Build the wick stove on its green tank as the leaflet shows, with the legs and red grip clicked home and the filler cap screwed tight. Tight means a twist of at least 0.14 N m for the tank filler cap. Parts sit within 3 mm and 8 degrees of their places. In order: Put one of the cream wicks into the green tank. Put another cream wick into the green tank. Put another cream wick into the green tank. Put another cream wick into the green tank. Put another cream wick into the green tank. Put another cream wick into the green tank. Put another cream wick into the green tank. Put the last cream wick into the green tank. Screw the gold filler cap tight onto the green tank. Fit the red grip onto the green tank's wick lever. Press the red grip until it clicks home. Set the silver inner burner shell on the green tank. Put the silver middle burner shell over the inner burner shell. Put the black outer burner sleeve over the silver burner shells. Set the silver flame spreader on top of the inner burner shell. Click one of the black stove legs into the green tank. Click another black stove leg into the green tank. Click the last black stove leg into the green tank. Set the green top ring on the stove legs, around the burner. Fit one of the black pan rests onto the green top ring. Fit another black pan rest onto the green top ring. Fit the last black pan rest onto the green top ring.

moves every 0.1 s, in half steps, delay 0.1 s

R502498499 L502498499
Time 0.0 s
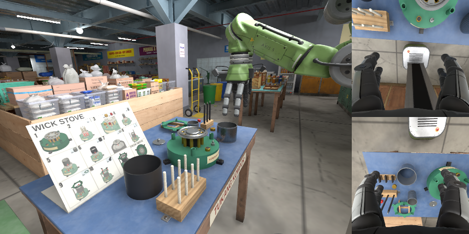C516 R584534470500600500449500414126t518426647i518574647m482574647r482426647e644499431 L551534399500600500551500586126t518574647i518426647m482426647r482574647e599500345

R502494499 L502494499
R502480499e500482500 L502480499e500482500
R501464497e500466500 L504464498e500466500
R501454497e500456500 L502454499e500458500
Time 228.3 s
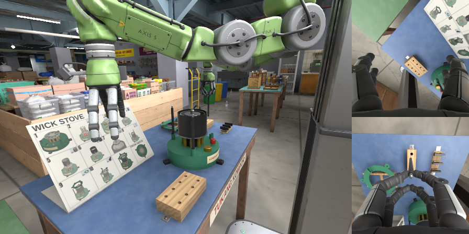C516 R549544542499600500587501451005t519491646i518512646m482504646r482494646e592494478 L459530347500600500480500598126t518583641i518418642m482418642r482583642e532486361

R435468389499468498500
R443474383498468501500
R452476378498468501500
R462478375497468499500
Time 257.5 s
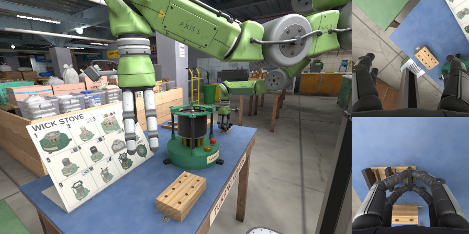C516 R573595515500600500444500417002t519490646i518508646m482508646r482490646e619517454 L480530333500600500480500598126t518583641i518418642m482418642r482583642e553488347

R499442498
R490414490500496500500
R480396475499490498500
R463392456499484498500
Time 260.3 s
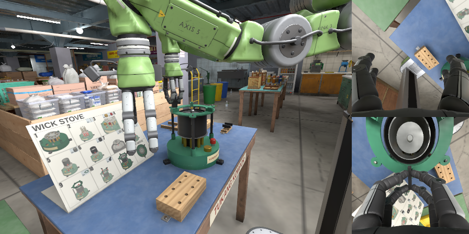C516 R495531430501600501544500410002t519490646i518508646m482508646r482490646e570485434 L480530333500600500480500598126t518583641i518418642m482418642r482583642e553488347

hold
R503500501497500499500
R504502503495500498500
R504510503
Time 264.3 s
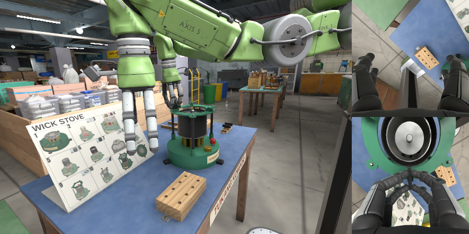C516 R495536430508600502544499410004t519489646i518509646m482509647r482489646e566483433 L480530333500600500480500598126t518583641i518418642m482418642r482583642e553488347

Rt500499500i500502500m500502500r500499500
Rt500498500i500502500m500502500r500498500
Rt500494500i500508499m500508499r500494499
Ri500507500m500506500r500495500
Ri500505500r500496500
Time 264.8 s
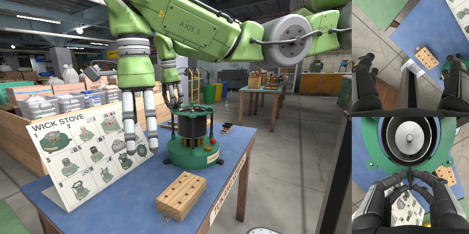C516 R495536430508600502544499410012t519486646i518513646m482513647r482486646e567483433 L480530333500600500480500598126t518583641i518418642m482418642r482583642e553488347

hold
R503484501
R503458501
R509440509500502500500t500500501
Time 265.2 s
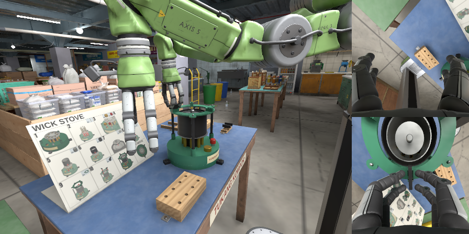C516 R495535430508600502544499410020t519482646i518518646m482517647r482482646e567483433 L480530333500600500480500598126t518583641i518418642m482418642r482583642e553488347

R523438522500506500500
R543458542500512500500
R564484568500522500500
R581510588500528500500
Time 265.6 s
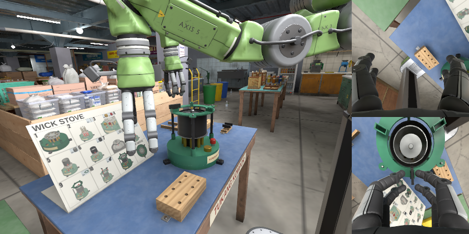C516 R498524434507600502540499408020t519482647i518518646m482517647r482482646e570479435 L480530333500600500480500598126t518583641i518418642m482418642r482583642e553488347

R587526594500530500500
R587536594500530500500
R586544592500530500500
R586548592500528500500
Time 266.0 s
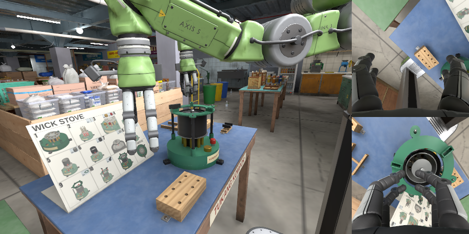C516 R515528452506600500521499402020t519482647i518518646m482517647r482482646e585487443 L480530333500600500480500598126t518583641i518418642m482418642r482583642e553488347

R585550590500528500500
R583552591501530502500
R582556590503530501500
R584556589502528499500
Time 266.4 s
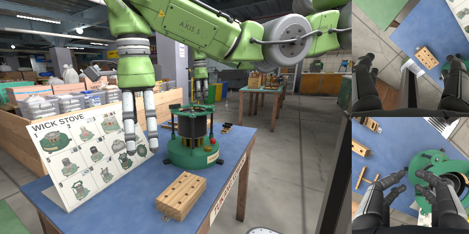C516 R532538471504600499500499400020t519482647i518518646m482517647r482482646e600497448 L480530333500600500480500598126t518583641i518418642m482418642r482583642e553488347

R583556587502528499500
R581558586501528502500
R581560586501528502500
R580560584503526501500
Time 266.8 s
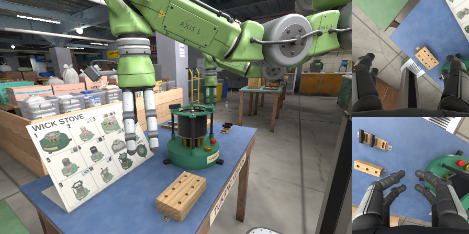C516 R548550489503600498480499402020t519482647i518518646m482517647r482482646e610506451 L480530333500600500480500598126t518583641i518418642m482418642r482583642e553488347

R577562584503526501500
R576566582504526503500
R575570580504526503500
R571576577503526501500
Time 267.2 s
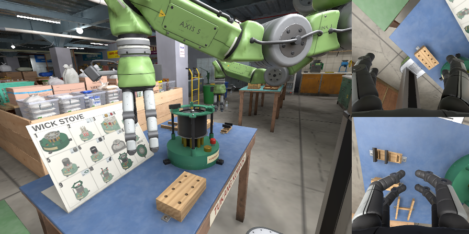C516 R564563507501600498462499408020t519482647i518518646m482517647r482482646e616512453 L480530333500600500480500598126t518583641i518418642m482418642r482583642e553488347

R567584573503524501500
R554590557504518500500
R536594537504512500500
R518584517503506501500
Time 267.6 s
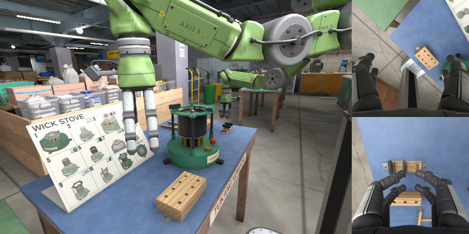C516 R577581521500600499447499415020t519482647i518518646m482517647r482482646e619515457 L480530333500600500480500598126t518583641i518418642m482418642r482583642e553488347

R507562505
R502536499
R501514497503500501500
R500504500
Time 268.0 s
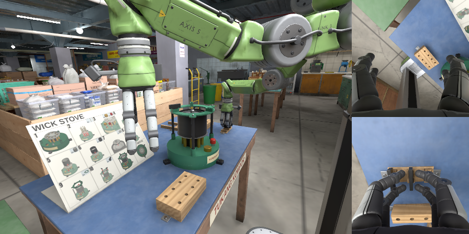C516 R580595524500600499445499417020t519482647i518518646m482517647r482482646e619517459 L480530333500600500480500598126t518583641i518418642m482418642r482583642e553488347

R500500500
hold
hold
hold
hold
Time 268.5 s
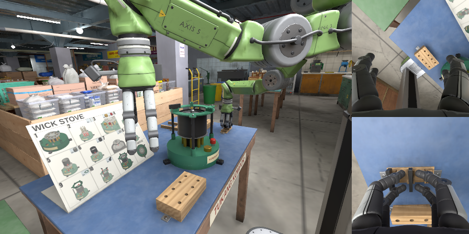C516 R579595524500600500445500417020t519482647i518518646m482517647r482482646e618517459 L480530333500600500480500598126t518583641i518418642m482418642r482583642e553488347

hold
hold
R501500497
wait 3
Rt500506500i500496500m500495500r500504500
hold
Rt500506499i500496500m500495499r500504500
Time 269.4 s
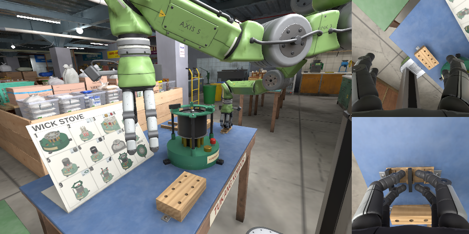C516 R579595523500600500445500417018t519483647i518517646m482517647r482483646e618517459 L480530333500600500480500598126t518583641i518418642m482418642r482583642e553488347

Rt500506499i500495500m500494499r500504500
Rt500505500m500495500r500504500
Rt500504500i500495500r500504500
Rt500499500i500501500m500501500r500505500
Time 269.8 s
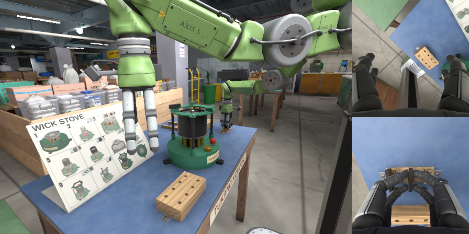C516 R579595524500600500445500417006t519491647i518512647m482510646r482488646e619517459 L480530333500600500480500598126t518583641i518418642m482418642r482583642e553488347

Rt500506497i500491496m500492496r500508497
Rt500513494i500482491m500482491r500516492
Rt500518491i500475487m500475486r500522487
R500484500i500477488m500476487
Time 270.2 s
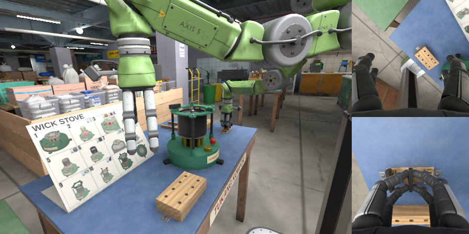C516 R579595523500600500445500417003t519492646i518511646m482510646r482490646e619517459 L480530333500600500480500598126t518583641i518418642m482418642r482583642e553488347

R500458500r500521489
R493436492500504500500m500477488
R480424476500510500500
R462418459500518500500
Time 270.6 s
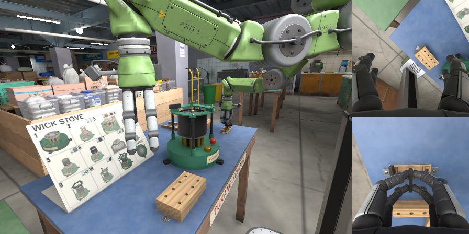C516 R579588523500600500444500417002t519492646i518510646m482509646r482491646e619517458 L480530333500600500480500598126t518583641i518418642m482418642r482583642e553488347

R446416445500526500500
R435418435499532498500
R431422431497534499500
R430424429497534499500
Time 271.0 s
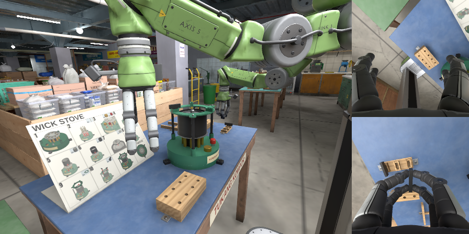C516 R569571513500600501431501428002t519492646i518510646m482509646r482491646e618515453 L480530333500600500480500598126t518583641i518418642m482418642r482583642e553488347

R429426427498534501500
R429426427498534501500
R429428427498536501500
R428428425498536501500
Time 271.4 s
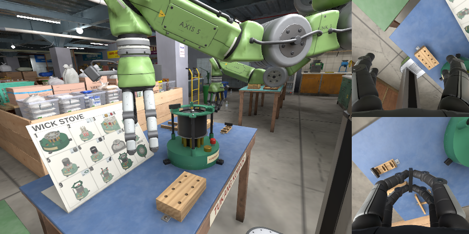C516 R554556498500600501415501447002t519492646i518510646m482509646r482491646e613512452 L480530333500600500480500598126t518583641i518418642m482418642r482583642e553488347

R425428424498536501500
R425430424498536501500
R425432424498536501500
R425434424498536501500
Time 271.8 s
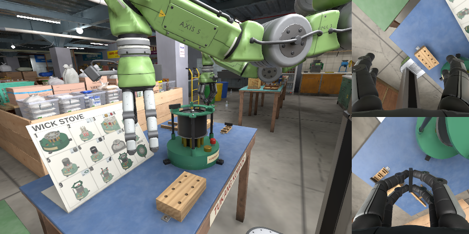C516 R538541483500600501404500470002t519492646i518510646m482509646r482491646e603505451 L480530333500600500480500598126t518583641i518418642m482418642r482583642e553488347

R424438423498536501500
R432450428498534501500
R441468437498530501500
R460492456498522501500
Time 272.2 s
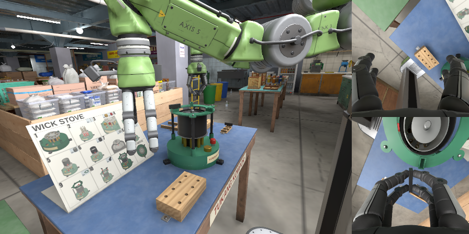C516 R522530467501600501400501496002t519492646i518510646m482509646r482491646e592495448 L480530333500600500480500598126t518583641i518418642m482418642r482583642e553488347

R480514476
R494520494499504503500
R502512499
R504504500
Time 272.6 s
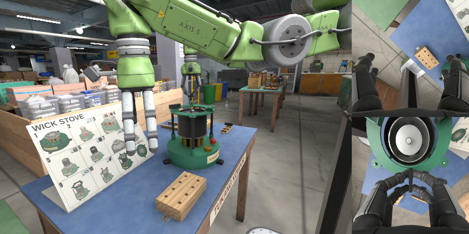C516 R516531461501600500400501506002t519492646i518510646m482509646r482491646e587495446 L480530333500600500480500598126t518583641i518418642m482418642r482583642e553488347

R504502500
Re508458498
Re508458498
hold
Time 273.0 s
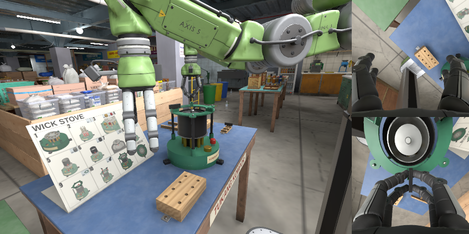C516 R516532461500600500400500506002t519492646i518510646m482509646r482491646e587497446 L480530333500600500480500598126t518583641i518418642m482418642r482583642e553488347

hold
hold
R506498503
hold
hold
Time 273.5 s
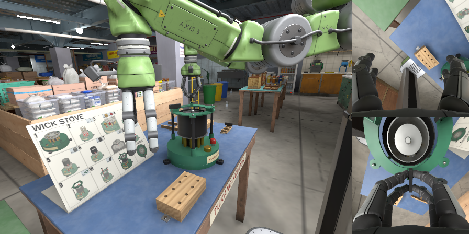C516 R516532461500600500400500506002t519492646i518510646m482509646r482491646e587497446 L480530333500600500480500598126t518583641i518418642m482418642r482583642e553488347

hold
R505500502500496500500
R505502502499494498500
R505510502
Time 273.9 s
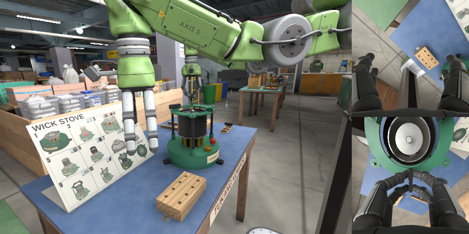C516 R517532461500600500400500505002t519492646i518510646m482509646r482491646e587497446 L480530333500600500480500598126t518583641i518418642m482418642r482583642e553488347

R504518503500498500500e500508500
R505524502e506510499
R504524500e506508499
R503514501
